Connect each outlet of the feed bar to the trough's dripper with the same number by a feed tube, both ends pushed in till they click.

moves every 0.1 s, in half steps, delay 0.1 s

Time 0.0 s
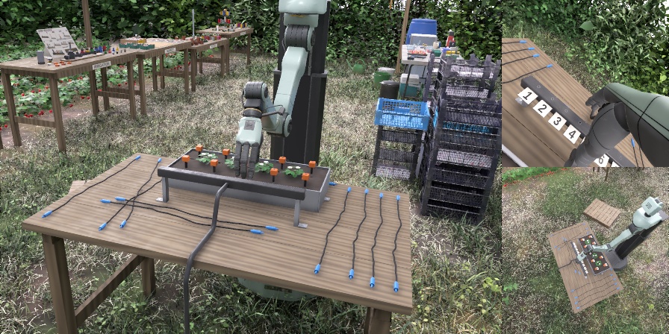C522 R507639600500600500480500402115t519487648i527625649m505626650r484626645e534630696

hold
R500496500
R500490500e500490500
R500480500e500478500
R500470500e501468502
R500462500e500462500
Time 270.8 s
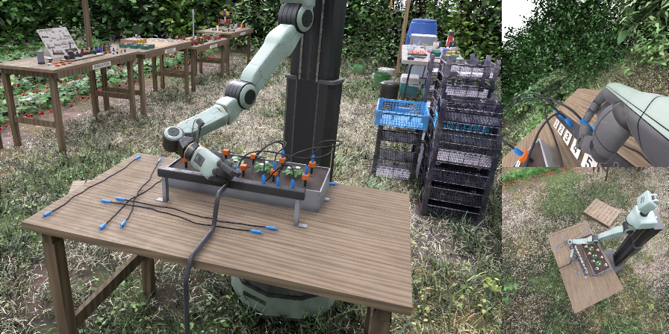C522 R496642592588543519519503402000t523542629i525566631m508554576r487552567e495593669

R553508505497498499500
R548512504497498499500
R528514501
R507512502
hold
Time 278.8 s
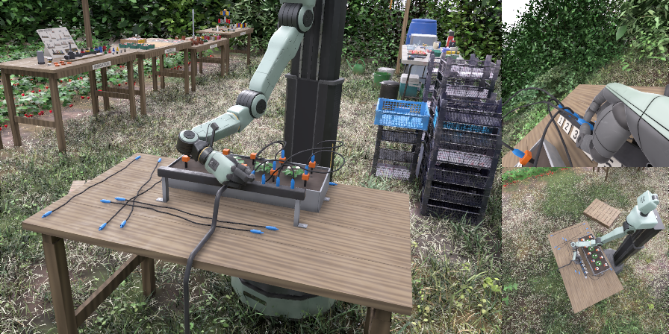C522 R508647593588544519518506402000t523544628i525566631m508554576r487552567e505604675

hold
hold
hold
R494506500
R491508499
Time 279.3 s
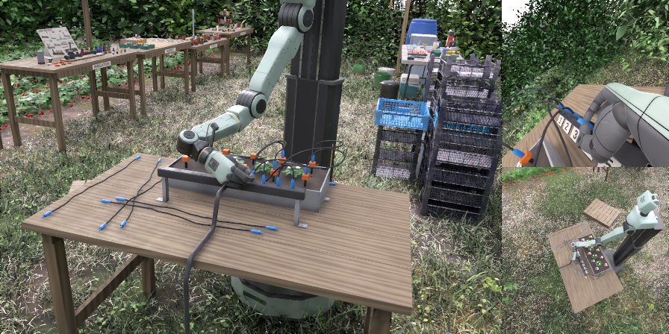C522 R508647593588544519518506402000t524544628i525566631m508554576r487552567e505604675

R489508498
R487508498
R487508500
R492506501
hold
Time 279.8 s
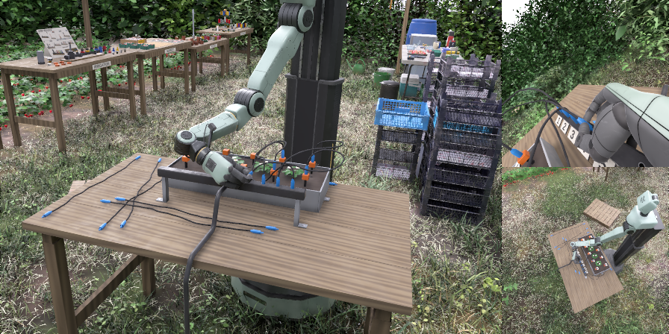C522 R505647593588544518517506402000t525543628i525566631m508554576r487552567e503602673

hold
R502506499
hold
R500504500
hold
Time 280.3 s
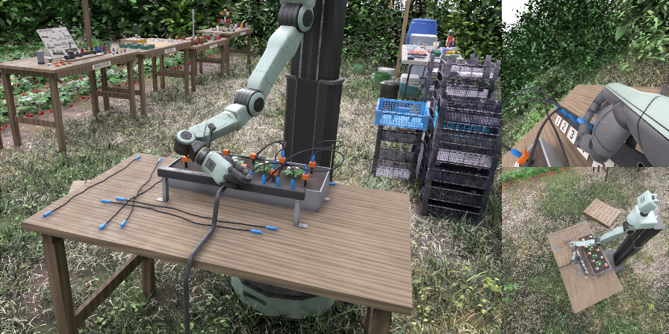C522 R505647593588544518517507402000t525543628i525566631m508554576r487552567e503601673

R500498500
R502490499
R509488501
R514490504
R510494505
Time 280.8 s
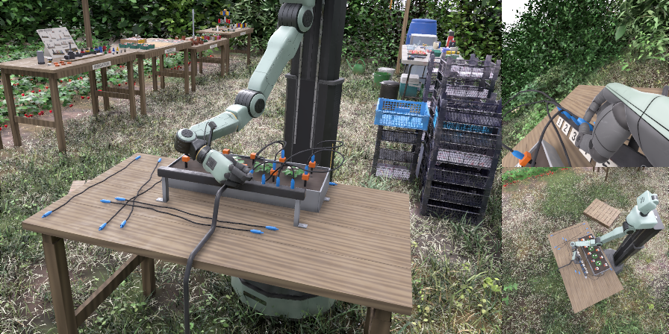C522 R506645593588544519517507402000t525543628i525566631m508554576r487552567e504603674

hold
hold
hold
R500488500
R498476501
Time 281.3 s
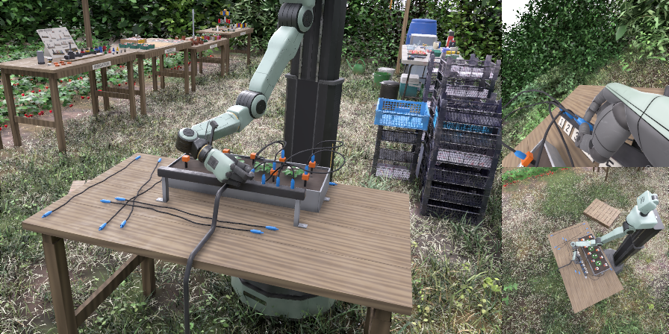C522 R507644593588544519517507402000t525543628i525566631m508554576r487552567e505604675

R498482501
R500494500
hold
hold
hold
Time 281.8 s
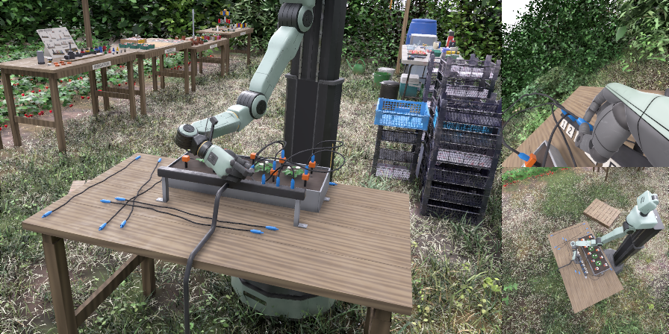C522 R507641593588544519517507402000t525543628i525566631m508554576r487552567e505604675

hold
R494484500495492504500
R484470502489484510500
R471468502483478519500
R459476504481474524500
R449486505476472528500
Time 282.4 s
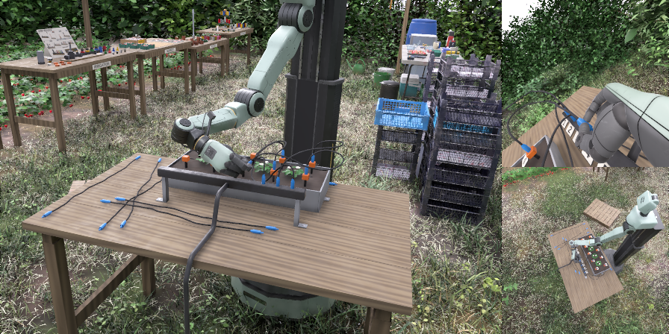C522 R503637594582552524527501404000t525543628i525566631m508554576r487552567e502600672

R444496509473472531500
R441506512473472533500
R443514512471474533500t502522487
R443518514470474534500
R445520517471474533500
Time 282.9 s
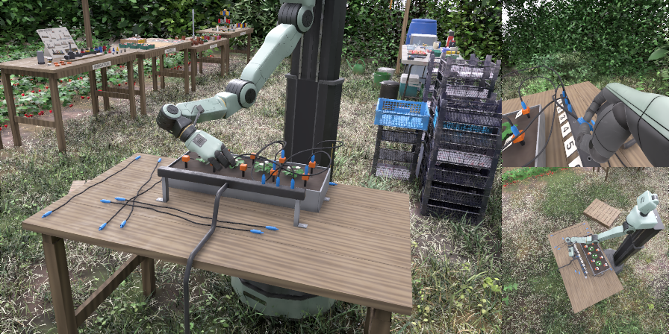C522 R486638596556579525553489416000t525543628i525566631m508554576r487552567e494591667

R447516519471474533500
R447514519473472531500
R449516518474470528500
R452516515476468528500
R459518510479468524500
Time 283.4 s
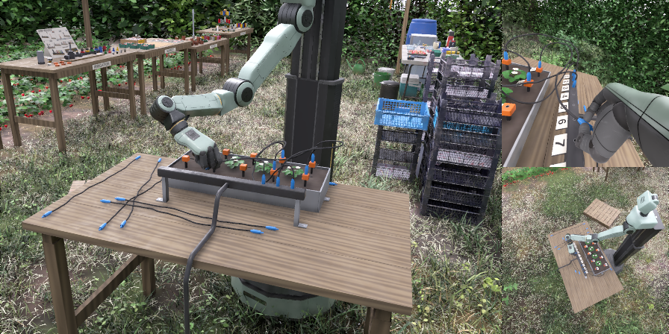C522 R470643601524596510576488436000t525543628i525566631m508554576r487552567e492591669

R466518501481468519500
R475518494486472514500
R483516489493480511500
R493510492496488506500
R499502496499496503500
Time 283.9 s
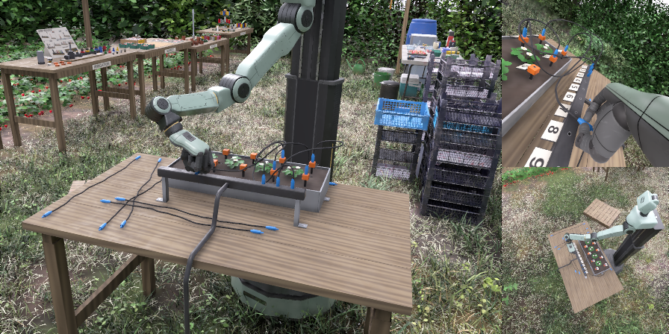C522 R460649600507600499592493461000t525543628i525566631m508554576r487552567e489586667

hold
hold
hold
hold
R498508494t501518490i504481486m500500499
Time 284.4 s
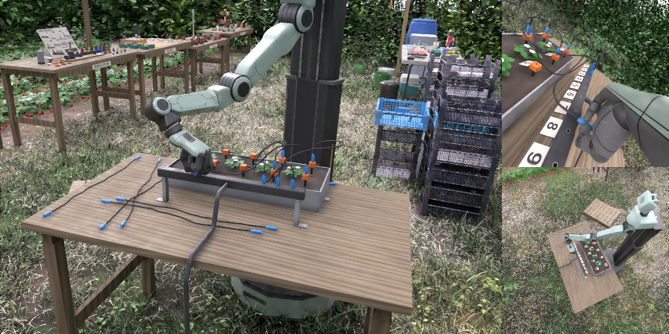C522 R460649600506600499592494462000t525543628i525566631m508554576r487552567e488585666

R496516489t500514493i503484489
R497516491t500512494i503486491
R498512494t500510495i502488492
R499510498t501509496i502489493
R500512500t501509497i502490494
